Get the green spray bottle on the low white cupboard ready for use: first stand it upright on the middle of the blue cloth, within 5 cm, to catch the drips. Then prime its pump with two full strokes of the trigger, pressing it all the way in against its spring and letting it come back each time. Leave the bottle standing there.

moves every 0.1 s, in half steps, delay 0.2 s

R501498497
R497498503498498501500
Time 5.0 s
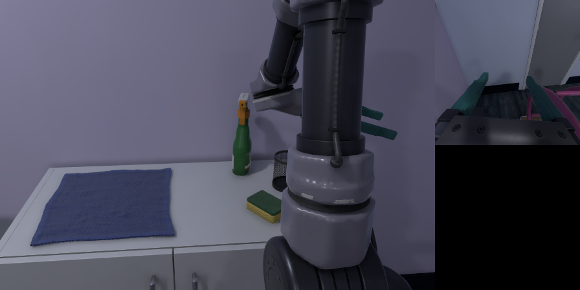C525 R591569426596526493491507401080e532483362

R490498517495494504500
R479500537489490509500
R467500557484484513500
R459502573481480517500
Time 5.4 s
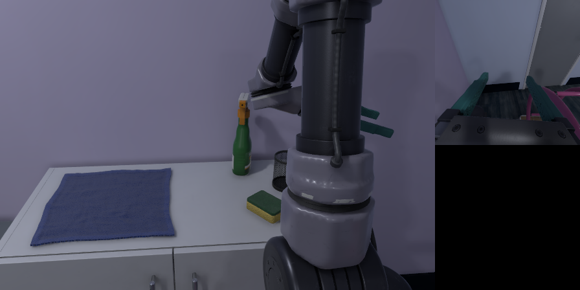C525 R588569430596528496495503400080e532483363

R453502580477478518500
R452502583478476520500
R452502583478474520500
R451500581480474519500
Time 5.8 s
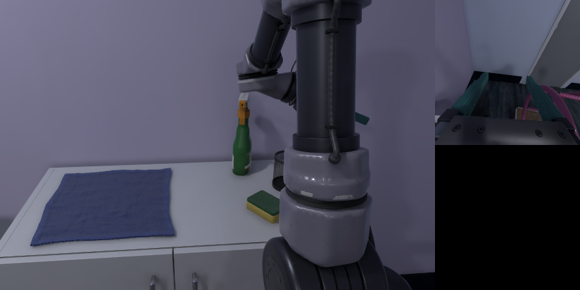C525 R578570447591541505511487401080e530484367

R449502582480472519500
R449502580482472518500
R450502579483472518500
R450502579486470519500e506508526
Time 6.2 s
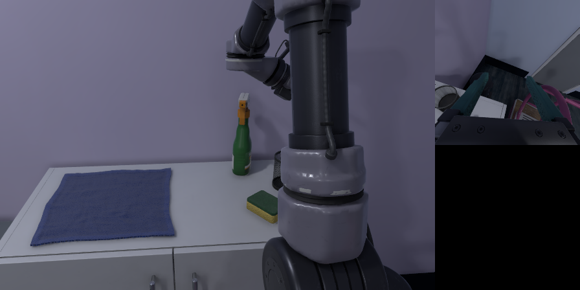C525 R567571465583554515532475409080e528486373

R450500579489466520500
R450500577492466518500
R447500576494466518500
R449502575495466519500
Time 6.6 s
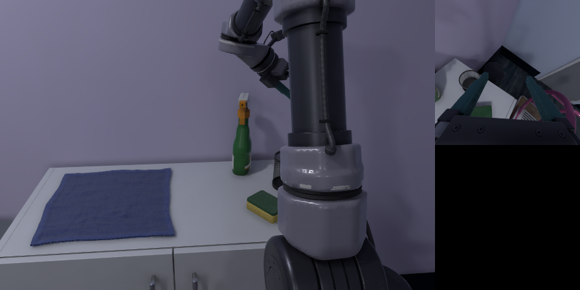C525 R554572484568568528559473423080e529488378

R449502575497466519500
R451500574497466519500
R450500573497464519500
R450498573499464518500
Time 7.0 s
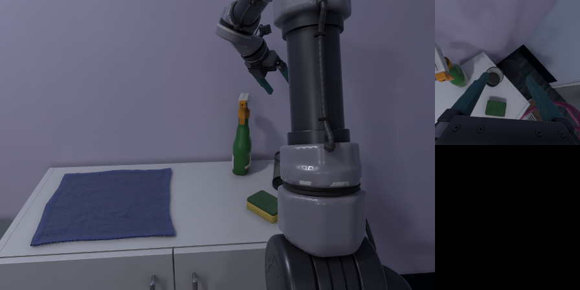C525 R544572499552576539576479439080e530491384

R450498573499466518500e527520539
R450498573499466520500
R452500572499466520500
R449510571501468517500
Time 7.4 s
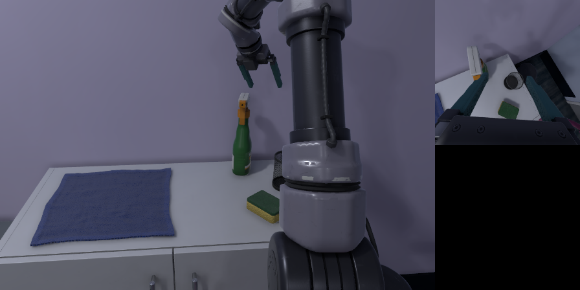C525 R533573515530582548591489461080e535495392

R451524570500472515500
R461530557500480511500
R476528536500490506500
R487518516
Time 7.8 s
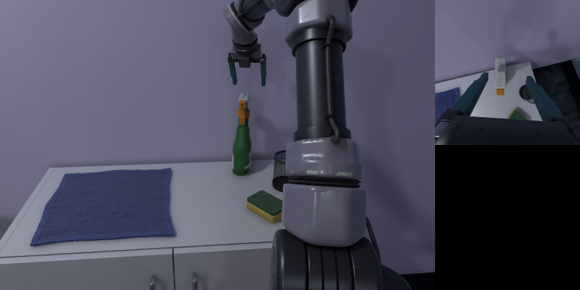C525 R523577530512585552598499480080e539502404

hold
hold
hold
hold
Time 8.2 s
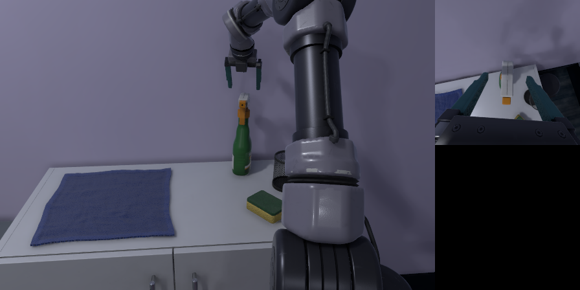C525 R522580532510585552598500481080e539505407

hold
R502494495
hold
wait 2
R503510503500498500489
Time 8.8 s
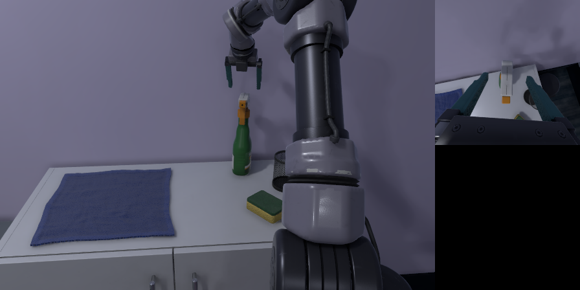C525 R522579532510585552598500481080e539504406

R504522509500496500500
R504538516500494500500
R503546518500492500500
R505550517
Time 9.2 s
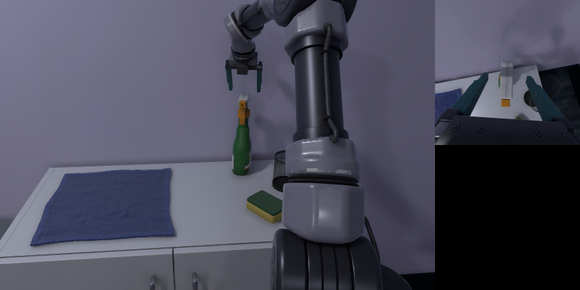C525 R522584534509585552599500484080e540506409

R505546513
R504538509
R503528507
R502512504
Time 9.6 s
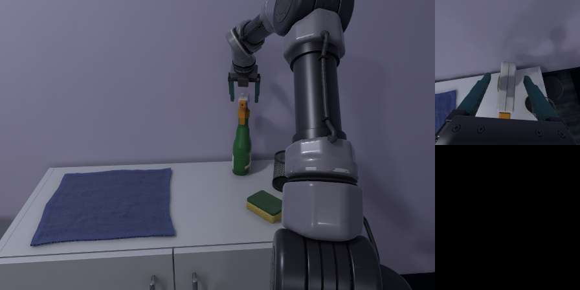C525 R523595538508585552599500486069e540511414

hold
R501496497
R501498497502500499460
R501498497502500499460
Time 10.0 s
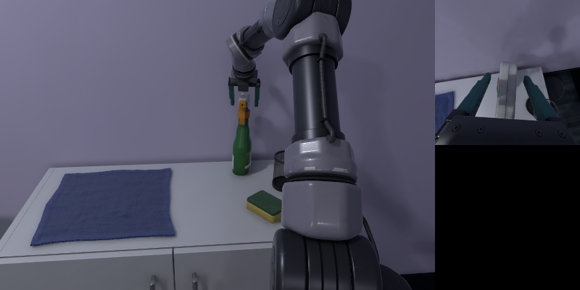C525 R523597538508585552599500486069e540512415

R501496497500498500460
hold
R501496497500500500460
R501498497500500500490
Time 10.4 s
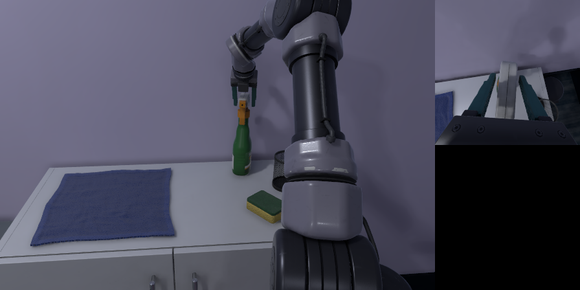C525 R523597539507585552599500487030e540512415

R501498497500500500490
R501498497500500500490
hold
hold
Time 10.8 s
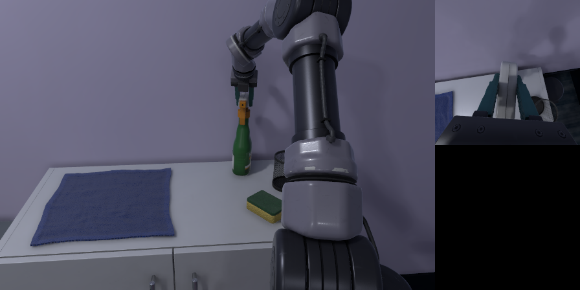C525 R523597538508585552599499486030e540512415

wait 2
R501486497
R501474497
R496452495
R492442492
R489446489
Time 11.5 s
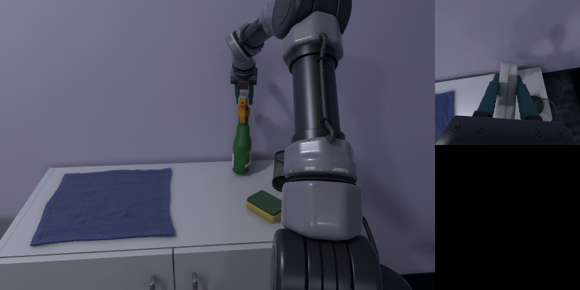C525 R522593538508585552599499486030e540511414

R490464491
R493480494
hold
hold
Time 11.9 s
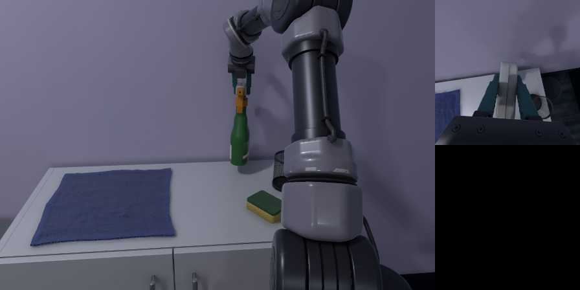C525 R520585537508585552599499487030e539509411

hold
R489494489
R473494483
R449494471
R432494461
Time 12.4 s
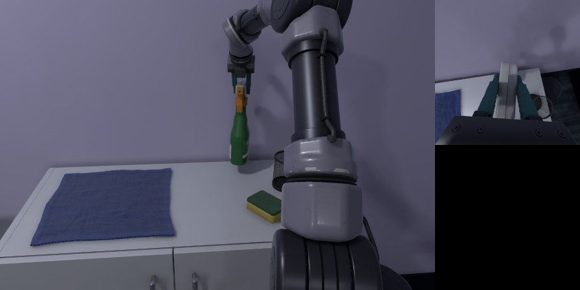C525 R518585536508585552599499486030e538508410

R413494452e468484481
R410492451501498502500e468486481
R410494451
R410492449
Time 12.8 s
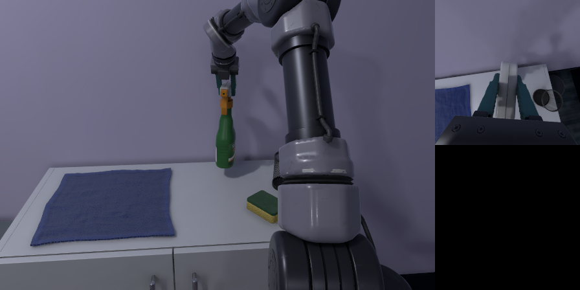C525 R503585528508585553599499486030e531504406

R407494448
R407492448
R410494449
R408494451
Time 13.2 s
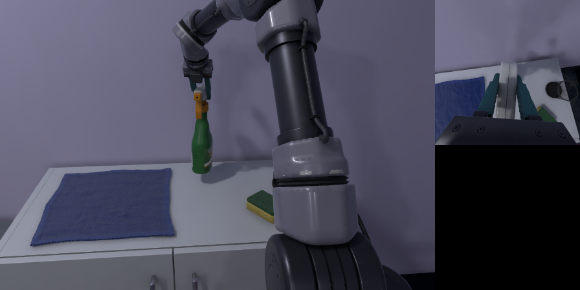C525 R483585518507585553599500487030e521501401

R408494449501498502500
R408492449
R410492449
R408492449
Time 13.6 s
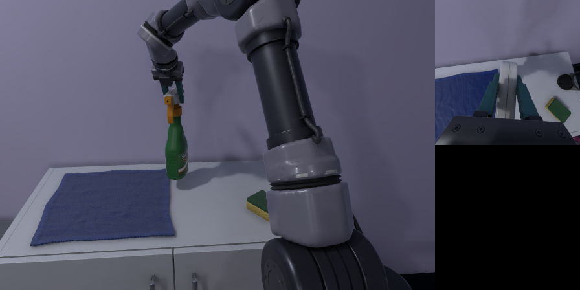C525 R463585508506585553599500488030e512501398

R410494449500498500500
R408494449e460512497
R408494449
R410496451
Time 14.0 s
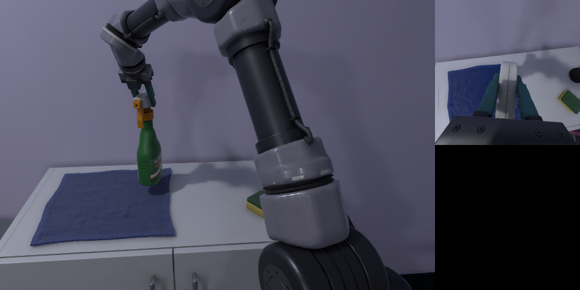C525 R443585497506585553599500489030e502503396

R421510455501498502500
R437528463
R463538479
R482542488
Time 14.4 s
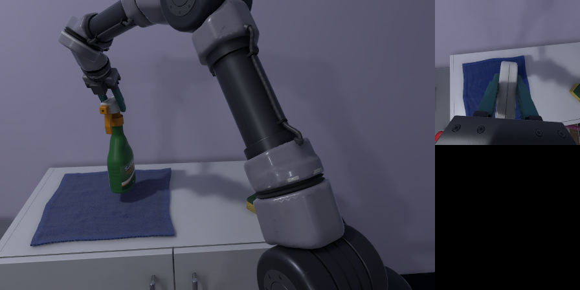C525 R424587488505585553599501490030e493506395

R498532494
R501518493
R502504495
hold
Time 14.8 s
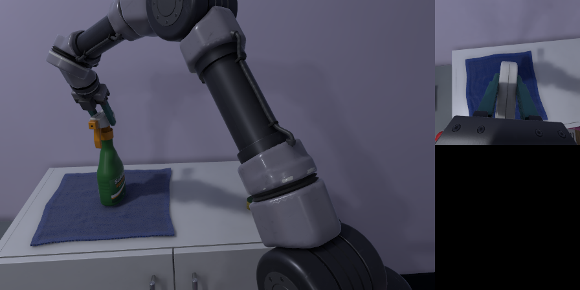C525 R420596486505584553599501490030e490509396

hold
hold
R504502498498500501540
R504502498498500501540
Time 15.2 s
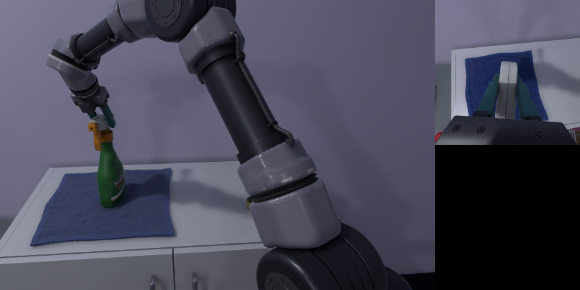C525 R420596486505584554599500490030e490509396

R503502497498500501540
R503502497499500498540
R501496497500500500523
hold
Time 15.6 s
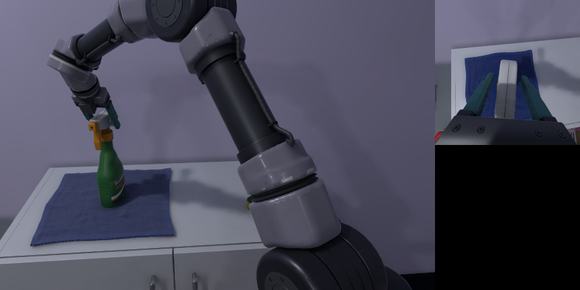C525 R421597486505585553599500490070e490509396

hold
hold
hold
hold
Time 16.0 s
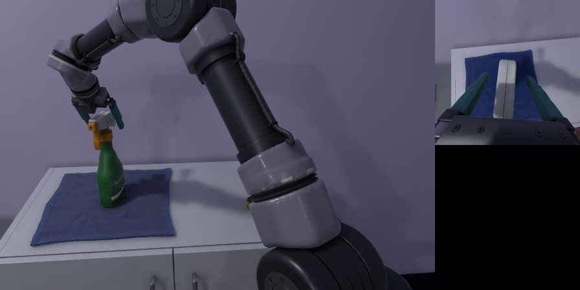C525 R420596486505585553599501490080e490509396

R501484497503496501500
R500468496505490502500
R500444494508482508500
R499430492511476511500
R508434492514472512500
R514452492515468511500
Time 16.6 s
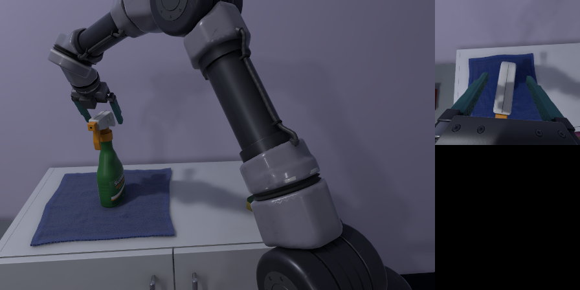C525 R420588485497582557600504499080e497503392

R524474495515468511500
R527488491516468513500
R531496491514468514500
R533496491514468514500
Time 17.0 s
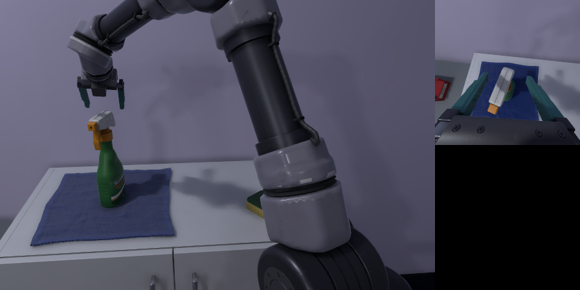C525 R423580484477575562597511523080e508495385

R531496491515468511500
R528496489515466511500
R526500489514466514500
R521506489514468514500e484494476
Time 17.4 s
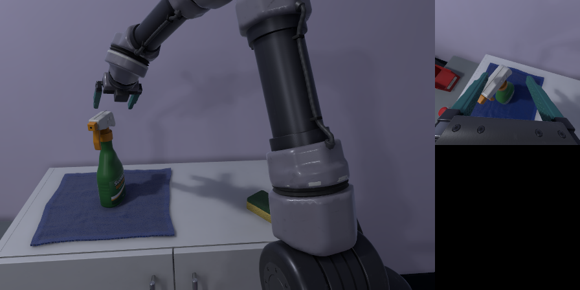C525 R429580483456565562587515546080e516491380

R514508488514466514500e484500492
R511512491515466511500
R510518494515468511500
R503522492516468513500
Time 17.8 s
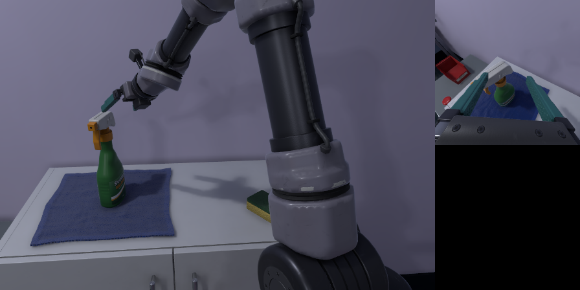C525 R433582481436553555572517567080e514490379

R498526490514468514500
R494530492514468514500
R492534492516466513500
R491534493516466513500
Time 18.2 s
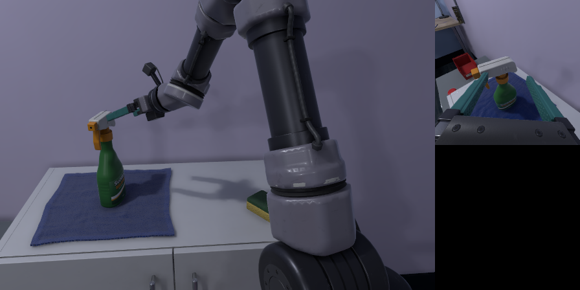C525 R433589480418540542550513585080e515495389

R490534491514468514500
R492534490514468514500
R494534492514470512500
R494530492513472510500
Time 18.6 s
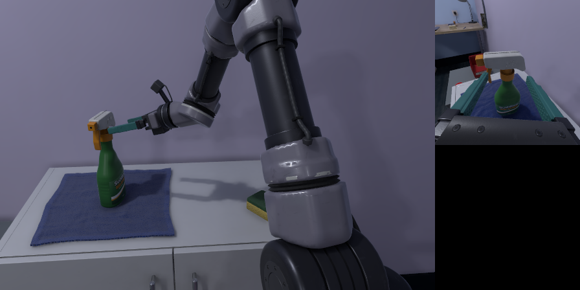C525 R431596479408530527530508595080e515505404

R496522491510478509500
R500514494507486506500
R500504496503494503500
R501498497
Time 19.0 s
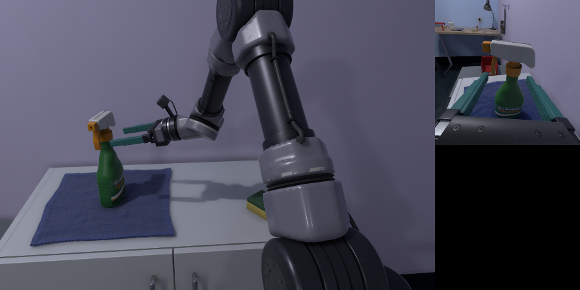C525 R430602477403521511511501599080e515513413

hold
hold
hold
R488496498
R474496500
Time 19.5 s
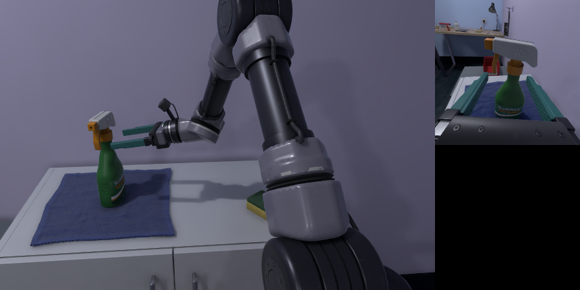C525 R430603477403521510511500599080e516513414

R463498500500498500500
R462498503
R462500503
R466502501
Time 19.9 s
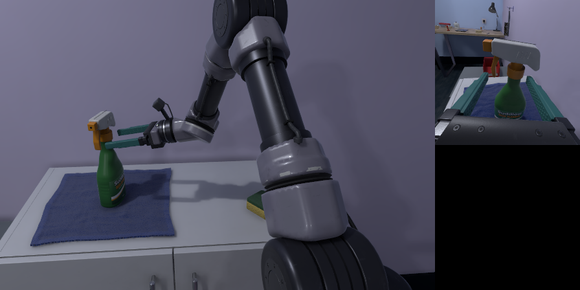C525 R424603478403521509510500600080e512515414

R470504500
R474502500500500500496e492512508
R485498500
R496494500
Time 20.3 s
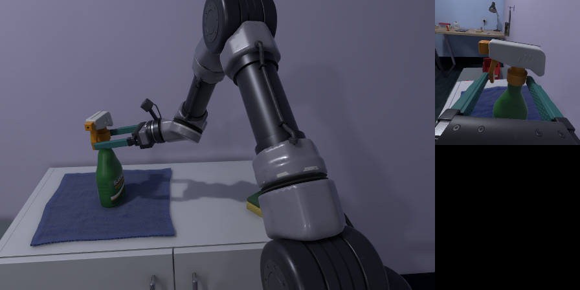C525 R417604478403521509510500600080e509517415

R499494498
hold
hold
R503494497501500502490
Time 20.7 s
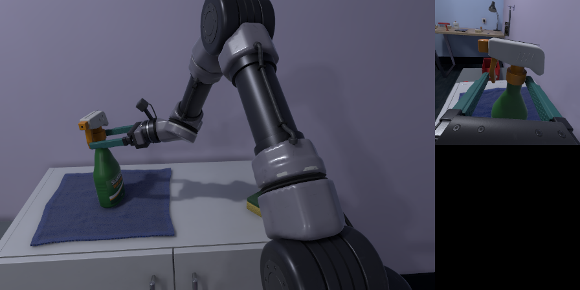C525 R415604479403521509510500600077e508517415

R501494497501500502490
R502496499500500500490
R501496497500500500490
R503496497500500500490
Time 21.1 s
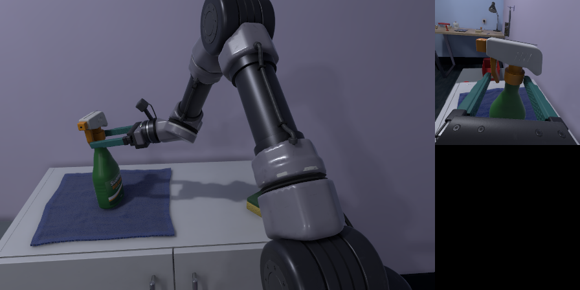C525 R415603479403521509510500600067e508517415

R503496497500500500490
R501496497501500502490
hold
hold
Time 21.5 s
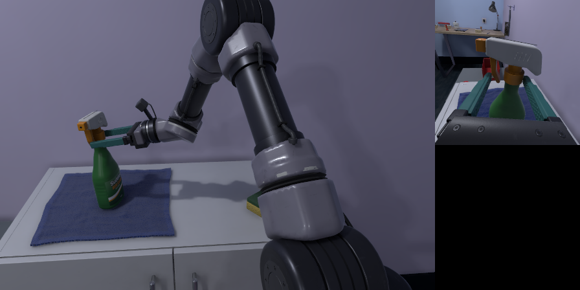C525 R415604479403521510510500600066e508517415

R506496498501500502500
R510496498502500504500
R514496496502500506500
R516496496503500507500
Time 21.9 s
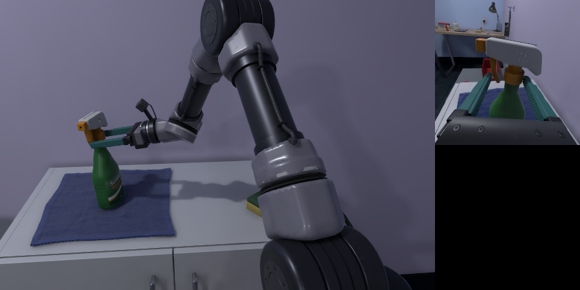C525 R415604479402520510510500600066e509518416

R513496495503500507500
R513496495503500507500
R513498495502500506500
R512498497502500506514
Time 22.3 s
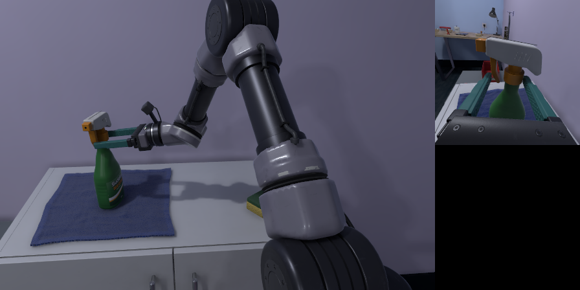C525 R418604478402515510510499600066e511519417

hold
R504496498
hold
R503498497
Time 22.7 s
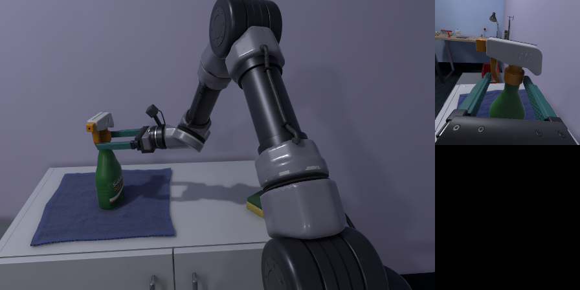C525 R419604478401512510510498600080e512519418

R502502495
R501508493497500499500
R499510492
R501510491497500497500
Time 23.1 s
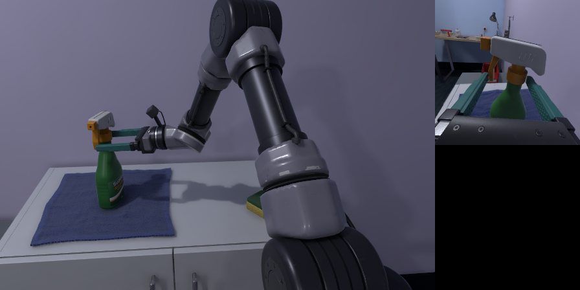C525 R419605477401513510510499600080e512520419

hold
hold
hold
R501504497
R498510496503502501500
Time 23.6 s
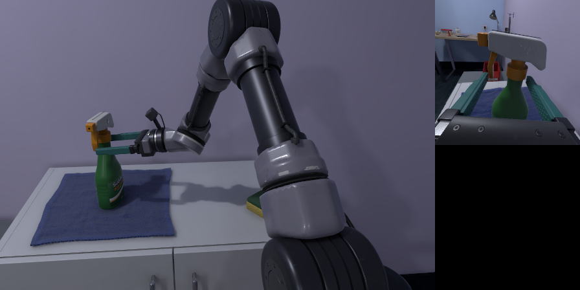C525 R419607477401514510510500600080e512520419

R488508498
R478502498
R472500501
R473498503
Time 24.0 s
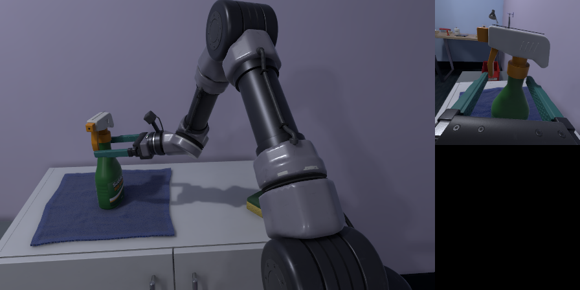C525 R417609477401514511511499599080e510522420

R484490502
R496478500
R502470499
R503472497
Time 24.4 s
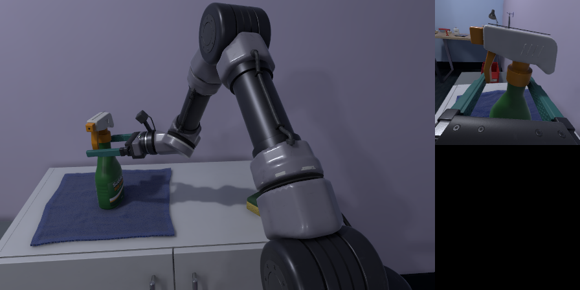C525 R413607477401514511511499599080e508522419

R503482497
hold
hold
R501492497500500500490
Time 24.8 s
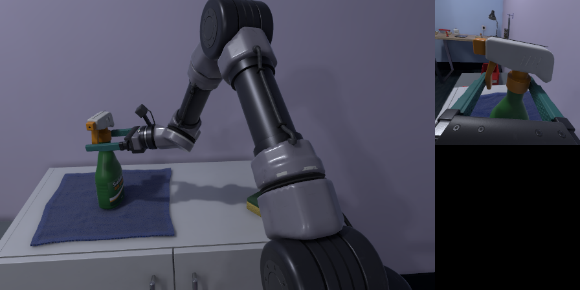C525 R413604477402514511511500599080e508520417

R501494497500500500490
R502494499501500502490
hold
R503494497500500500482
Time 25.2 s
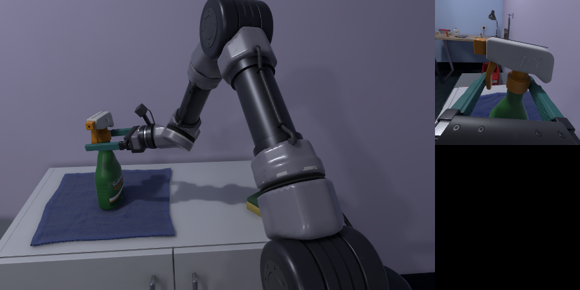C525 R413604477401514511511500599071e508520418

R503496497
hold
hold
hold
R502496499504500500500
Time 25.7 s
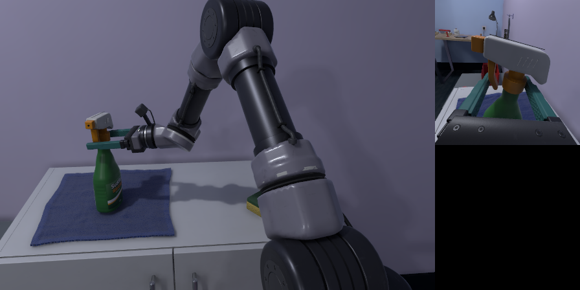C525 R413604477401514510511500599066e508520417

R502496499507500501500
R502494499511500500500
R501494497513500501500
R501498497
